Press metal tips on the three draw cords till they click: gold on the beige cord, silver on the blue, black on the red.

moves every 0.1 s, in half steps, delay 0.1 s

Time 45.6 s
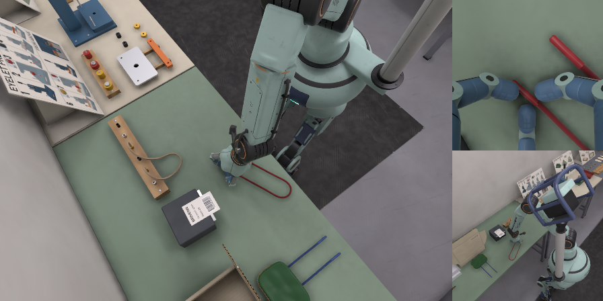C565 R486710329470595512588532466019t500482632i515508631m485508631e519571352

Ri502505504m498504504
hold
Ri502506504m498505504
hold
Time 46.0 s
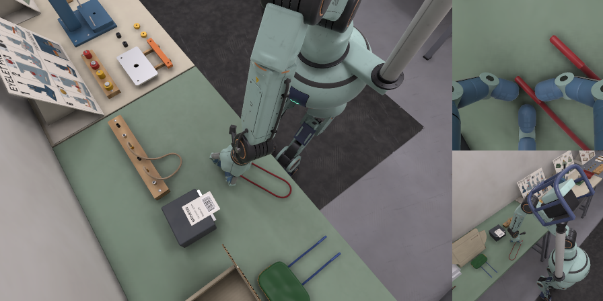C565 R486710329470595512588532466019t500482632i515508632m485508632e519571352

Rm497505504
hold
R498510498t500505500i497501502m503500502
R498508498i496499501m504498501
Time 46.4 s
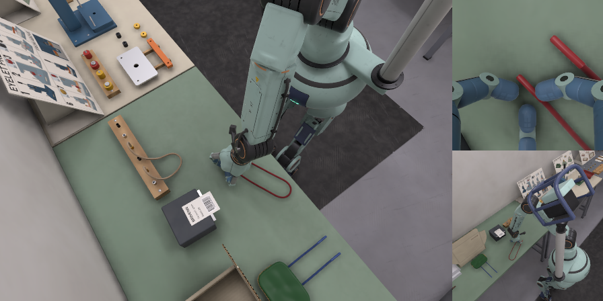C565 R486710329470595512588532466019t500482632i515508632m485509632e519571352

Rt500505500i496498500m504498500
Rt500504500i496498500m504498500
Rt500504500i499500501m504498501
Ri501501501
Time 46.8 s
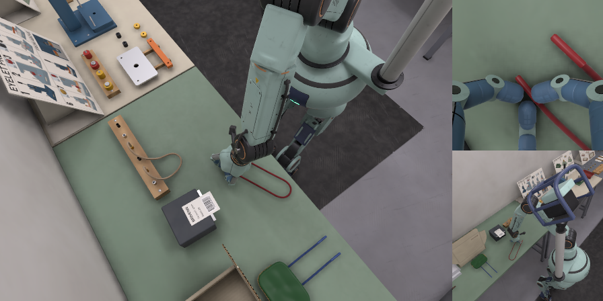C565 R485710329470595512588532466010t500487632i512506632m489506632e519571352

R500508500t500504500m504498500
R500510500t500505500m505498500
Rm504498500
Rm501500500
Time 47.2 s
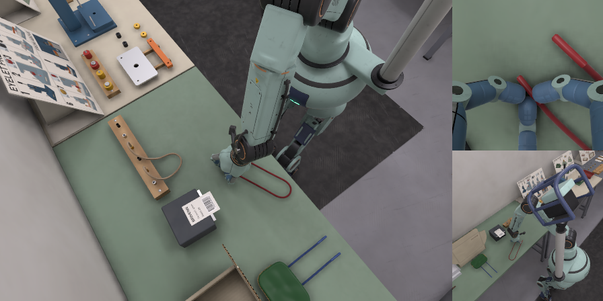C565 R485710329470594512588533466006t500489632i512507632m494504633e519571352

Rt500506499m500501500
hold
Rt500506499
Rt500504497i498499500m504498498
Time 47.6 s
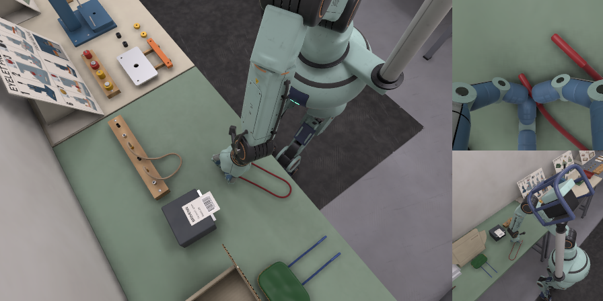C565 R485710329470595512588533466003t500492634i512507631m494503632e519572352

R500510500t500510492i490495494m512494491
Rt500515487i483491487m518490483
Rt500517486i481490485m520489481
hold
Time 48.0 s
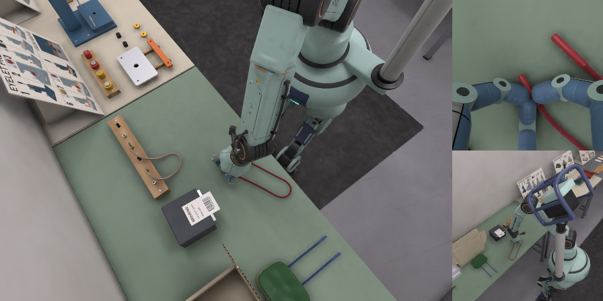C565 R485711329470595512588532466002t500493633i512507631m494503632e519572352

hold
Rt500514488i483490487m517490483
Rt500505494i491495494m507496492
Rt500493499i500501500m494504499
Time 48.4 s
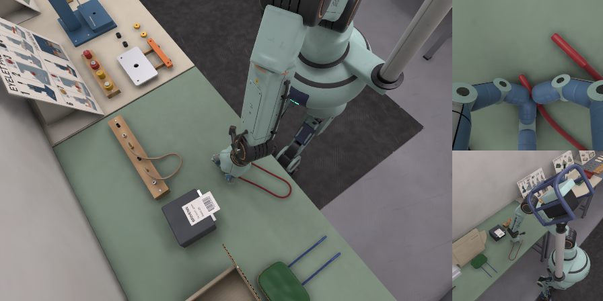C565 R485711328470595512588532466002t500493633i512507631m495503632e519572352

Rt500489501i504503502m490507501
R498506502t500488502m489508502
Rt500492501i506505505m489508503
Rt500498499i507505505m490508504
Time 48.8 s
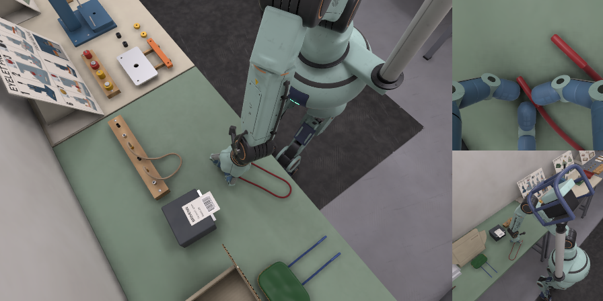C565 R485711329470595512588532466014t500481634i512507629m488506629e519572352

Rt500501499i507505505m491507504
Ri508505506m492507505
Rt500501500i508505506
Ri508506507m494506506
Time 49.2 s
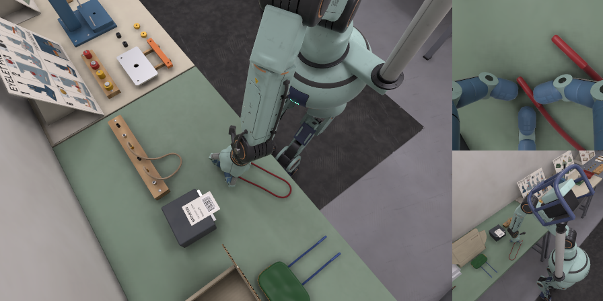C565 R485711329470595512588532466019t500481633i513507630m484509630e519572352

Ri509506507m494506506
Rm494506507
Ri509507507
Ri510507507
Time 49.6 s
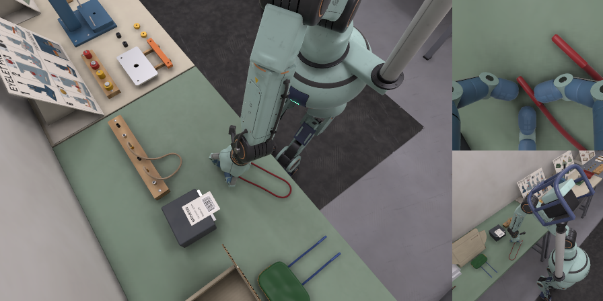C565 R485710329470595512588532465020t500481633i514508631m484509631e519571352

Rm494506506
Rm494506506
Ri510508506
Rm494506506
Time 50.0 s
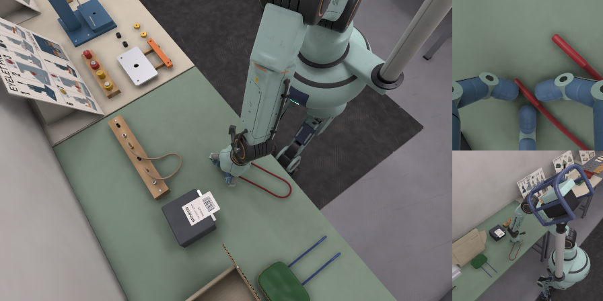C565 R485710329470595512588532465020t500481633i515508632m484509632e519571352

Ri510508506
Rm494506506
Ri510508506
Rm494506506
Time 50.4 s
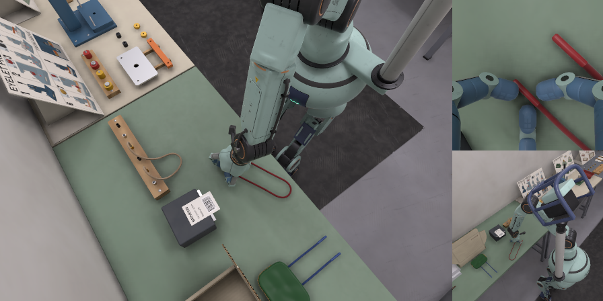C565 R485710329470595511588532466021t500481633i516509632m484509632e519571352

hold
Ri509508506m494506506
hold
hold
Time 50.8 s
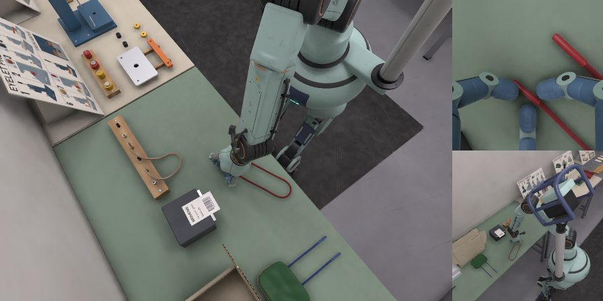C565 R485710329470595511588532466021t500481633i517509632m484509633e519571352

hold
hold
hold
Ri508508507
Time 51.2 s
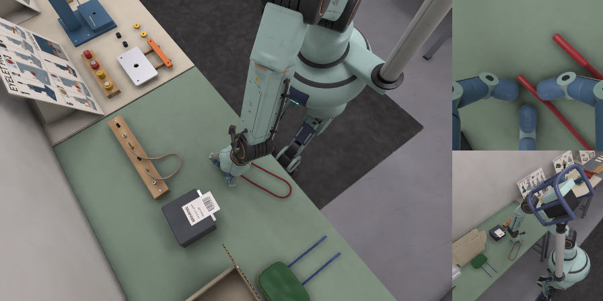C565 R485710329470595511588532466021t500481633i517509632m484509633e519571352

hold
hold
R501512506502502500500i508508506
R504510511502506500500
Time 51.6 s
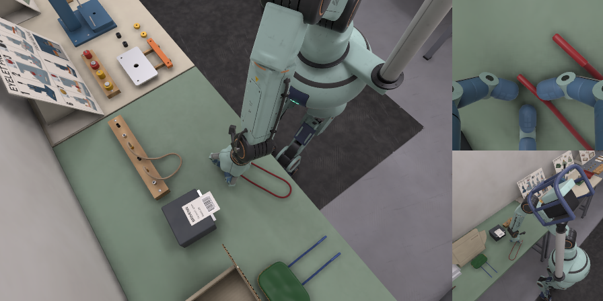C565 R485710329470595511588532465021t500481633i516509633m484509633e519571352

R504508511502506502500i507508506
Ri507507505
R501510504i506506504m498505503
Ri506505504m499505502
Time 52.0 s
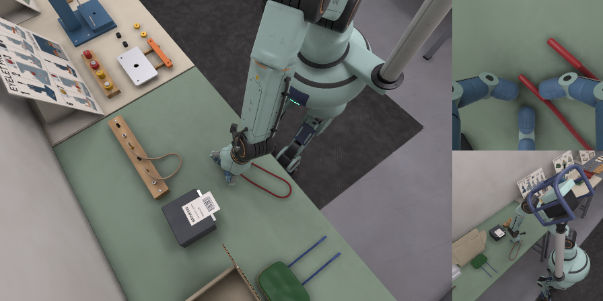C565 R486709330470595512587532463025t500481633i517511635m480510635e519570353

Rm500504502
Ri505504503m501504501
Rm502504501
Ri505503502m503504500
